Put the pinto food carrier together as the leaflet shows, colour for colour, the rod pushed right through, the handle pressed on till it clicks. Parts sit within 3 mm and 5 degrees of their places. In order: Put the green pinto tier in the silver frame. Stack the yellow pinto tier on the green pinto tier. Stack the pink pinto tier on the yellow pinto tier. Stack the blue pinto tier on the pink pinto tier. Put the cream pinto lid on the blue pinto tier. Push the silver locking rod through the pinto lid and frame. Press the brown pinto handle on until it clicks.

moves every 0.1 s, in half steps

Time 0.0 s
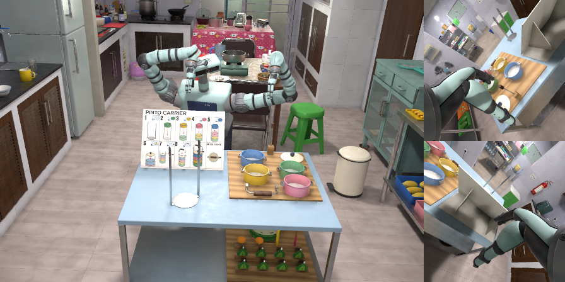C525 R474665767500600500481500402081t513490603i518589604m503590605e407637804 L583666755500600500519500598081t513510603i518411604m503410605e620681805

R498498504 L498496504
R498494504 L499492506
R499482506e501484509 L500482507e500486504
R500470507497500499500e501466516 L500470507497500499500e503470512
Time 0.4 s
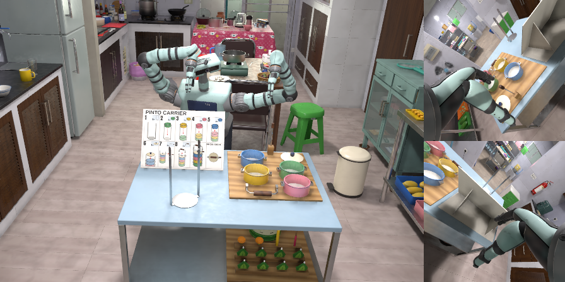C525 R474663767500600500481500402081t513490603i518589604m503590605e407636805 L583664755500600500519500598081t513510603i518411604m503410605e620680805

R499458510e502454518 L499458510e504456521
R498454508e502450518 L498450511e504446521
R499448506e506446520 L497446507e500440519
R498444501500500500500e506446520 L498442504e499440517
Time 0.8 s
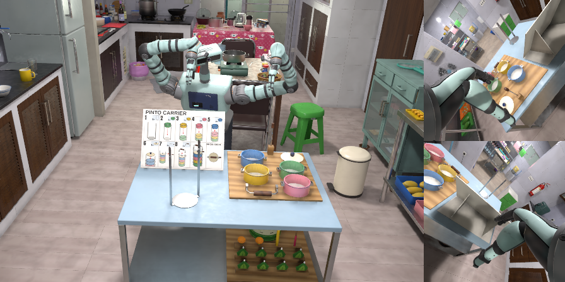C525 R475652769500600499481499402081t513490603i518589604m503590605e408624811 L583653756500600499519501598081t513510603i518411604m503410605e620669809

R497450499e505450516 L499450503e502444518
R498454501e504452514 L498452501498500501500e503446519
R498456504e504454514 L498454504e503446519
R498458504e503456512 L498458504e503448519
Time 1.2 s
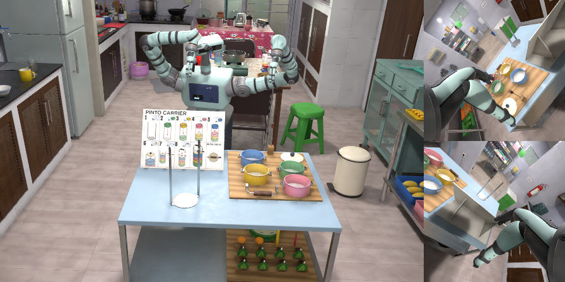C525 R475642769500600499481499402081t513490603i518589604m503590605e409613815 L583643756500600499519501598081t513510603i518411604m503410605e620656813

R497460502e503456512 L498458504e502448518
R498460501e504456509 L497458502e501448516
R498460501e504456509 L497458502e501448516
R498458501e505456511 L498456501e501446516
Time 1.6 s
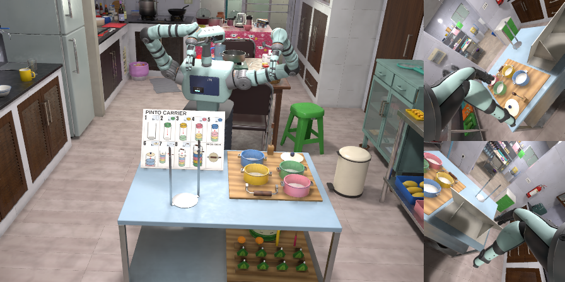C525 R475633768500600499481499402081t513490603i518589604m503590605e409603818 L583634756500600499519501598081t513510603i518411604m503410605e621645817

R498458501e505458511 L498456501e501446516
R496458500e504458509 L498458501e500448514
R496456500e504458509 L498456501e500446514
R497456499e505458508 L497456502e500444514
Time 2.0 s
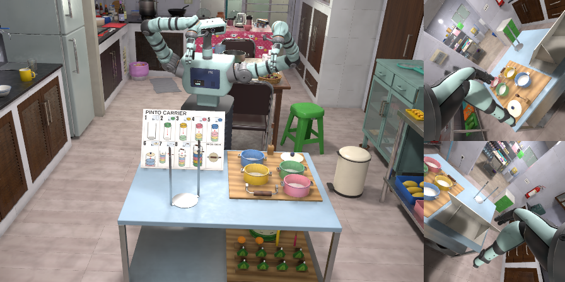C525 R474624768500600499481499402081t513490603i518589604m503590605e410593821 L583625756500600499519501598081t513510603i518411604m503410605e621633821

R498460501e505458508 L497460502500500500500e500446514
R498460501e505458508 L498458501e499446513
R497458499500500500500e505458508 L498458501500500500500e498446511
R497464499e504460507 L498462501e499450513
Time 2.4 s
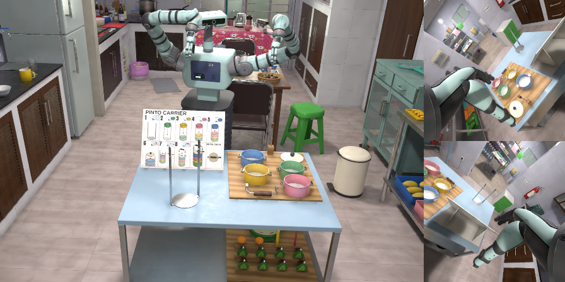C525 R474616767500600500481500402081t513490603i518589604m503590605e411584823 L583617755500600499519501598081t513510603i518411604m503410605e621621824

R497474499502500499500e502464503 L497472499e501456513
R498484501e501478502 L497484499500500500500e502472506
R497494502
R496498500 L498496501
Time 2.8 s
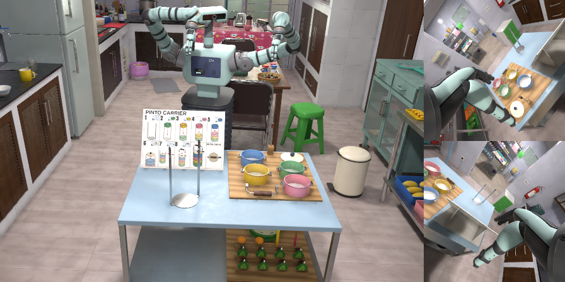C525 R474614767500600501481501402081t513490603i518589604m503590605e412578823 L583614755500600500519500598081t513510603i518411604m503410605e621615826

hold
hold
R499494506
B500501500
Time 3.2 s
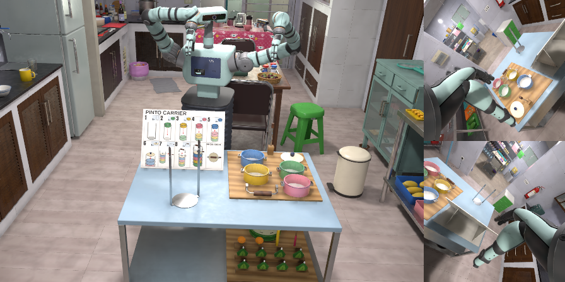C525 R474614767500600500481500402081t513490603i518589604m503590605e411579823 L583614754500600500519500598081t513510603i518411604m503410605e621615826

B500505499
B500511498
B499518497
B499525496
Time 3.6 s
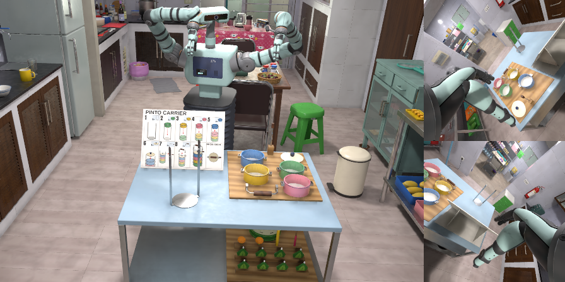C525 R478614766501600500481500402081t513490603i518589604m503590605e416579823 L587614753501600499520500598081t513510603i518411604m503410605e625615824

B499532494
B499538493
B499544492
B499549492
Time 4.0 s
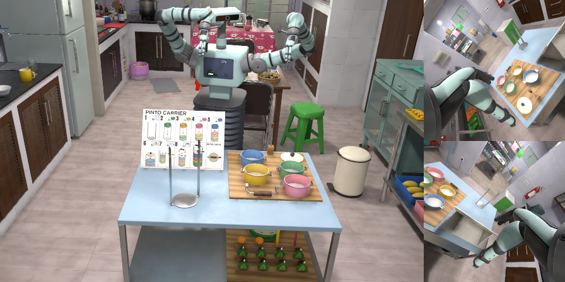C525 R492613764500600500479500402081t513490603i518589604m503590605e431579822 L600614749500600499522501598081t513510603i518411604m503410605e640615819

B498554491
B498559490
B499562489
B499565488
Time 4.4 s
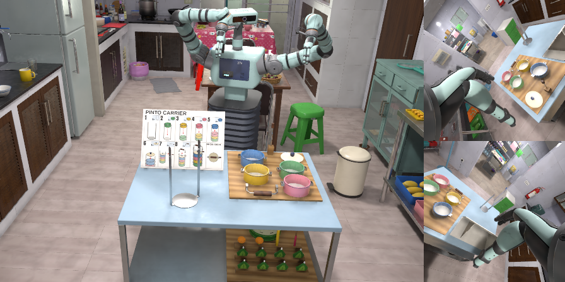C525 R517613760500600500475500403081t513490603i518589604m503590605e455579820 L625614741500600499525501597081t513510603i518411604m503410605e664615810

B498567488
B498569488
B498570488
B498571488
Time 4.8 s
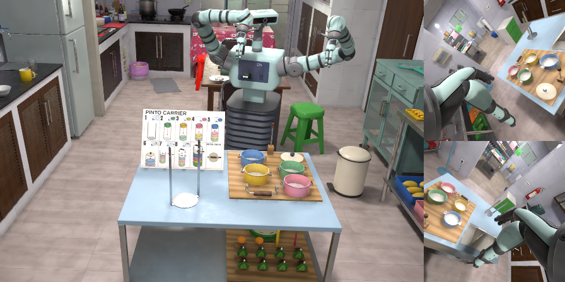C525 R543613754500600500472500404081t513490603i518589604m503590605e483579816 L650614731500600499529500596081t513510603i518411604m503410605e691615799

B499570488
B499568488
B498566488
B498564488
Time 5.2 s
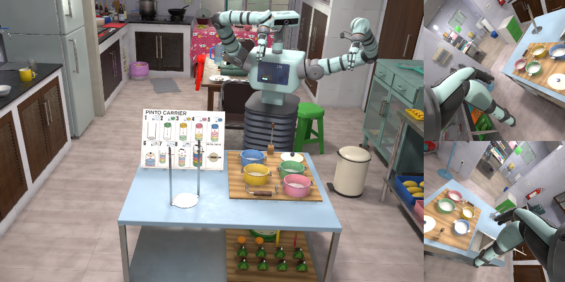C525 R569613747500600500468500405081t513490603i518589604m503590605e511579812 L675614720500600500532500595081t513510603i518411604m503410605e718615787

B499560489
B499556490
B499552491
B499547492
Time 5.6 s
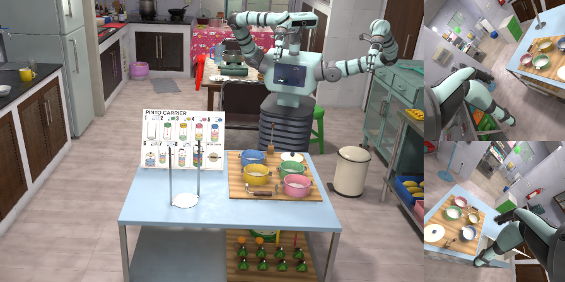C525 R587613741500600500466500406081t513490603i518589604m503590605e533579807 L692614712500600499535501594081t513510603i518411604m503410605e740615776

B499541493
B499535494
B499529495
B499522496
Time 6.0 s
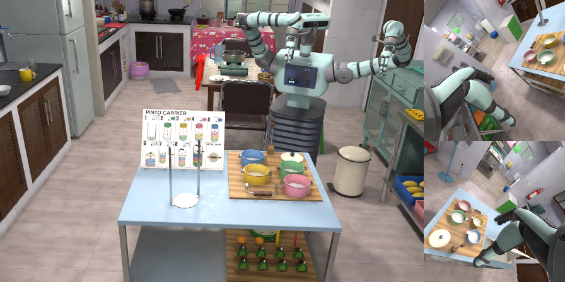C525 R601613737500600500464500407081t513490603i518589604m503590605e548579804 L706614705500600500537501593081t513510603i518411604m503410605e754615768

B499514498
B500507499
B500504498
B500506494
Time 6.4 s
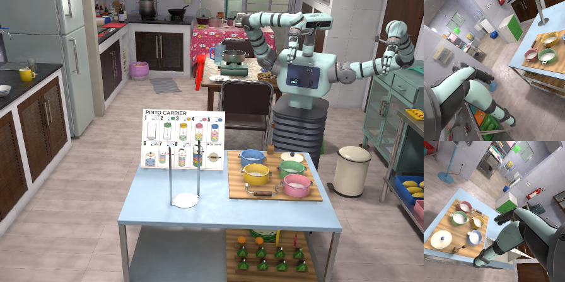C525 R603613736500600500463500407081t513490603i518589604m503590605e552579803 L707614704500600499537501593081t513510603i518411604m503410605e758615766

B500512488
B500518482
B499525477
B500531471
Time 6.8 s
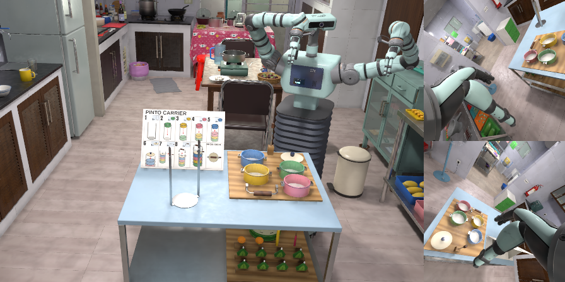C525 R606613735500600500458500409081t513490603i518589604m503590605e558579805 L708614697500600499543500590081t513510603i518411604m503410605e762615758

B500537465
B500543459
B501548455
B501552451
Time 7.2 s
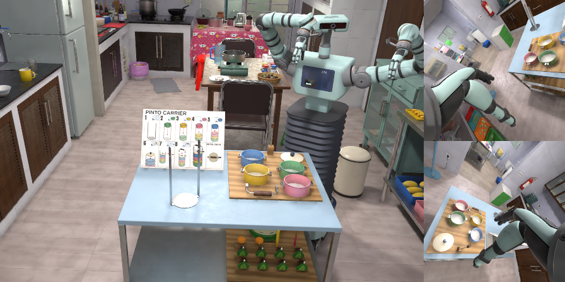C525 R611613734500600500448500415081t513490603i518589604m503590605e573579808 L708614684500600499552501585081t513510603i518411604m503410605e769615737

B501556447
B502560443
B502563440
B502566437
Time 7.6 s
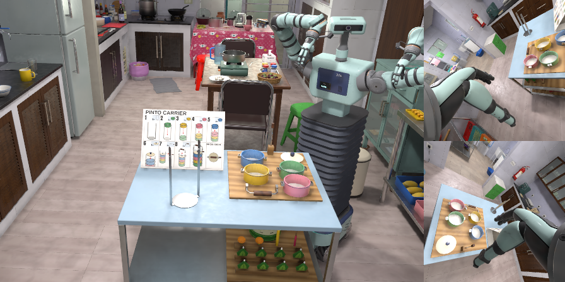C525 R620613729500600500432500426081t513490603i518589604m503590605e594579810 L706614661500600499568501573081t513510603i518411604m503410605e775615706

B502568435
B502569435
B503570434
B503570433
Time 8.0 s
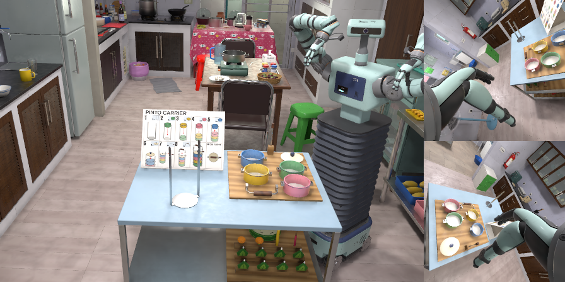C525 R629613722500600500419500441081t513490603i518589604m503590605e618579807 L699614639500600500581501558081t513510603i518411604m503410605e775615669

B502570434
B502569435
B502567436
B502565439
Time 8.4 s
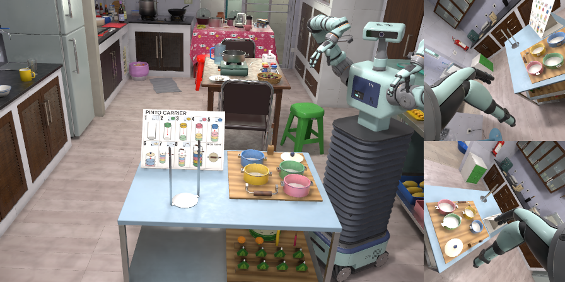C525 R635613714500600500409500459081t513490603i518589604m503590605e642579800 L687614618500600500591501541081t513510603i518411604m503410605e768615633

B502562442
B502558445
B501554448
B501550452
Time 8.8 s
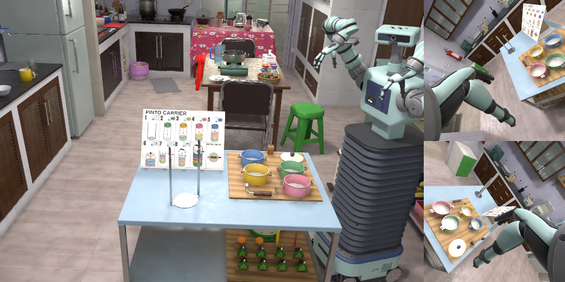C525 R638613707500600500403500474081t513490603i518589604m503590605e660579790 L674614603500600500597500525081t513510603i518411604m503410605e756615603

B501545458
B500540463
B500534467
B500528473
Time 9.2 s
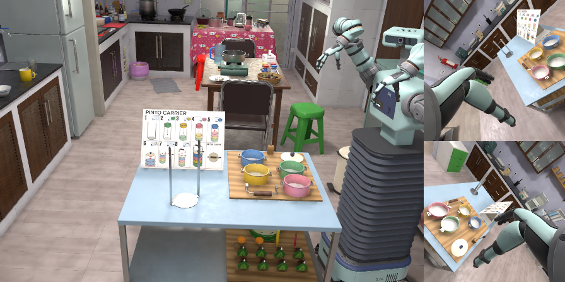C525 R641613701500600500401500485081t513490603i518589604m503590605e672579781 L665614595499600500599501514081t513510603i518411604m503410605e745615585

B500522479
B500516485
B500509492
B500504497
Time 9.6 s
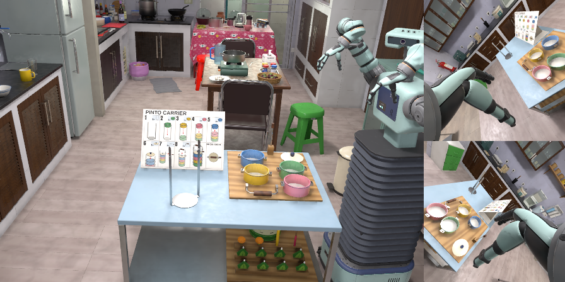C525 R641613699500600500401500489081t513490603i518589604m503590605e676579777 L661614592500600500599500511081t513510603i518411604m503410605e740615577

B500505498
B500510496
B500517494
B500524491
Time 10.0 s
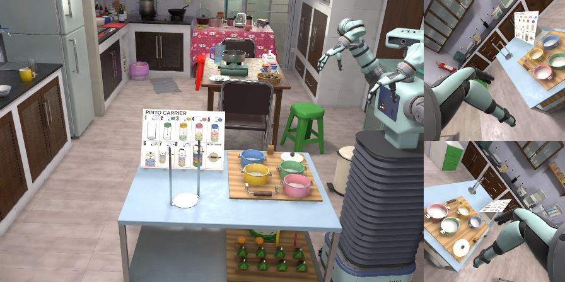C525 R641613697500600499400500490081t513490603i518589604m503590605e678579773 L660614590499600499600501509081t513510603i518411604m503410605e739615573

B500531488
B500537486
B501542484
B501547482
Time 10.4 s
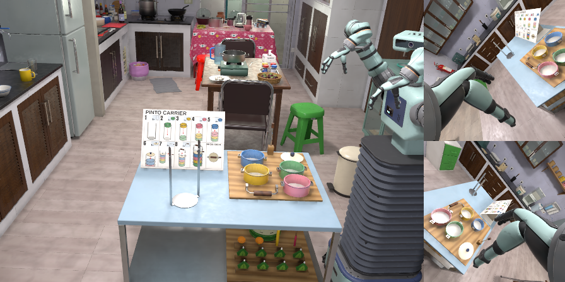C525 R643613684500600500400500495081t513490603i518589604m503590605e682579760 L656614575499600500600501505081t513510603i518411604m503410605e735615557

B500552480
B501557479
B501561477
B501564476
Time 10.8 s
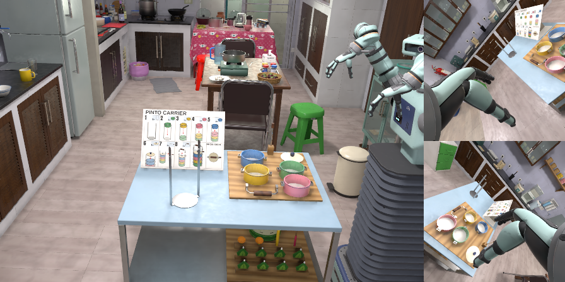C525 R643613665500600500400500502081t513490603i518589604m503590605e688579739 L650614556499600500600501498081t513510603i518411604m503410605e727615534

B501566475
B501568474
B501570473
B502570473
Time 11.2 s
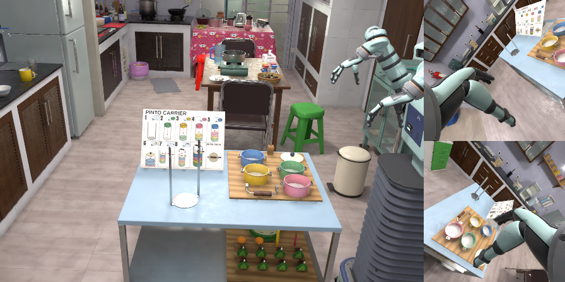C525 R643613643500600500400500510081t513490603i518589604m503590605e693579713 L640614533499600500599501490081t513510603i518411604m503410605e716615506

B502570474
B501569474
B501567474
B501566475
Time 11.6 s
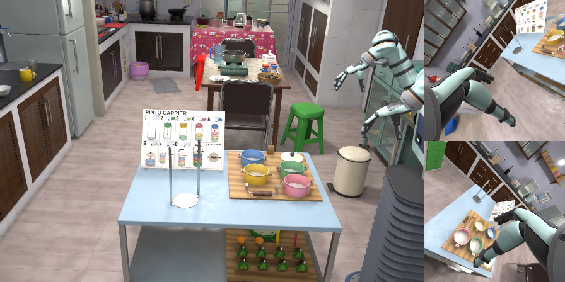C525 R640613620500600500402500518081t513490603i518589604m503590605e696579687 L629614512499600500598501482081t513510603i518411604m503410605e702615478

B501563476
B501559478
B501555479
B501551480
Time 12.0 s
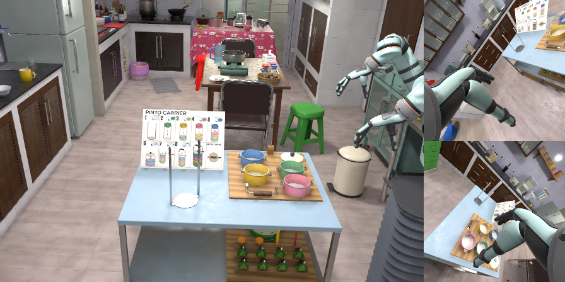C525 R636613602500600500403500524081t513490603i518589604m503590605e696579665 L618614494499600500597501475081t513510603i518411604m503410605e688615455

B501546483
B500541485
B500535487
B500529489
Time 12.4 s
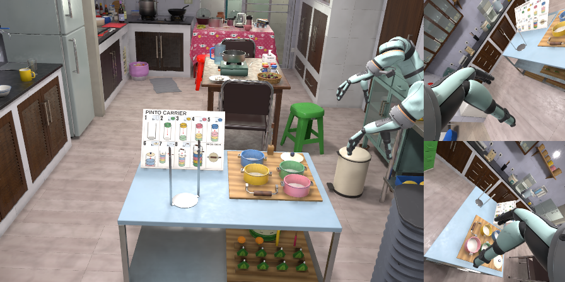C525 R633613590500600500404500528081t513490603i518589604m503590605e696579649 L610614483500600500596501471081t513510603i518411604m503410605e678615440

B500522491
B500516494
B500509497
B501504498
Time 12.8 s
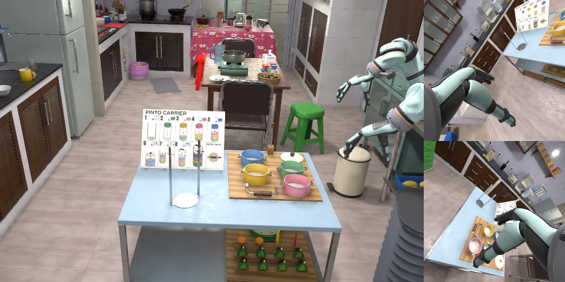C525 R632613586500600500405500530081t513490603i518589604m503590605e696579642 L607614479500600500595501470081t513510603i518411604m503410605e673615434

B502506496
B504514492
B507524487
B510533482
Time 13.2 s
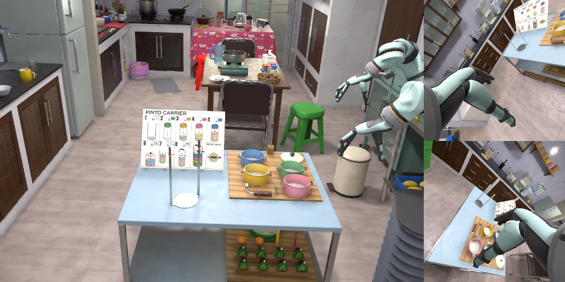C525 R630613584500600499406500533081t513490603i518589604m503590605e694579637 L602613479499600499594501467081t513510603i518411604m503410605e667615430

B512540477
B514547473
B516553470
B518557467
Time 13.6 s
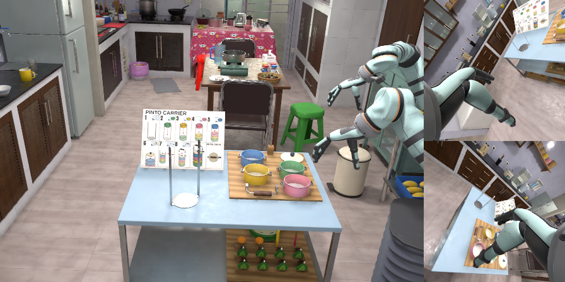C525 R619613572500600500409500541081t513490603i518589604m503590605e689579622 L582614469499600500591501459081t513510603i518411604m503410605e645615418

B519561465
B520564464
B520565463
B520565463
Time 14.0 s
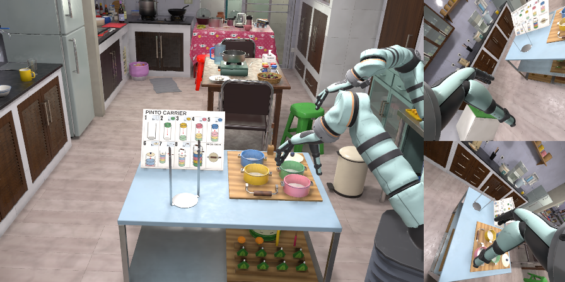C525 R604613560500600500414500551081t513490603i518589604m503590605e680579603 L556614462500600500586500449081t513510603i518411604m503410605e614615404

B520564463
B520562464
B518558467
B516553470
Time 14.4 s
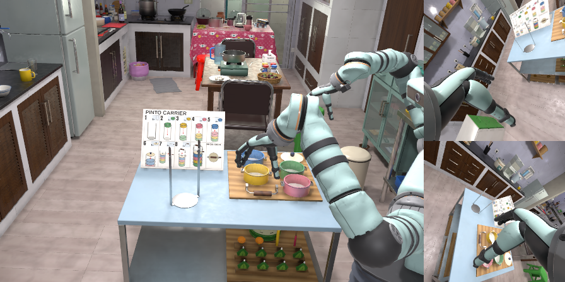C525 R591613552500600500419500559081t513490603i518589604m503590605e669579585 L533614459500600500581500441081t513510603i518411604m503410605e582615395

B515548473
B513541477
B510533481
B507525486
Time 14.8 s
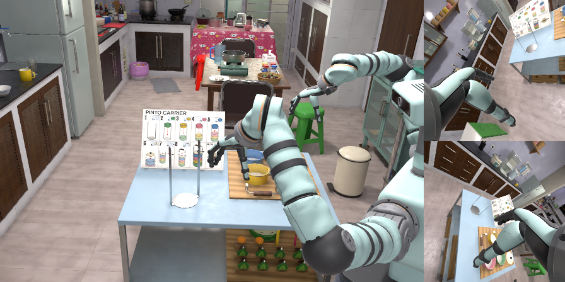C525 R579613546501600500424500565081t513490603i518589604m503590605e661579574 L514615457500600500576500435081t513510603i518411604m503410605e560615390

B504517491
B502508496
B504504499
B510509500
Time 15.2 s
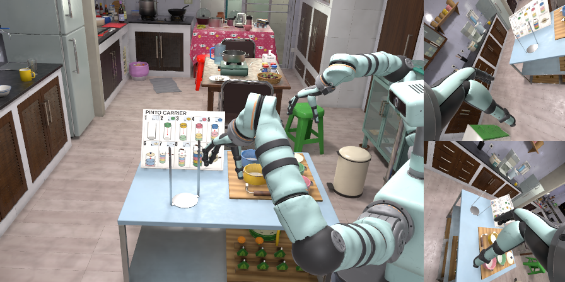C525 R578613545500600500425500566081t513490603i518589604m503590605e658579571 L512613458499600500575501434081t513510603i518411604m503410605e554615389

B519517500
B527524500
B535530499
B541536499
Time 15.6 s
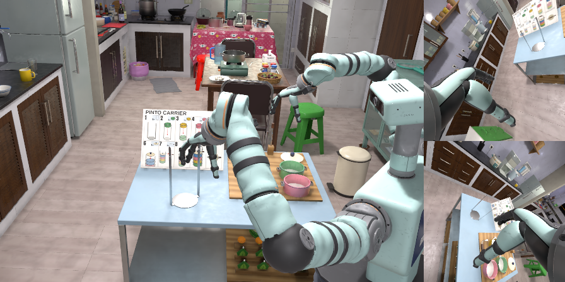C525 R560613545500600500425500566081t513490603i518589604m503590605e642579570 L494614457499600500575501434081t513510603i518411604m503410605e539615389

B544540500
B546542500
B548543499
B547543499
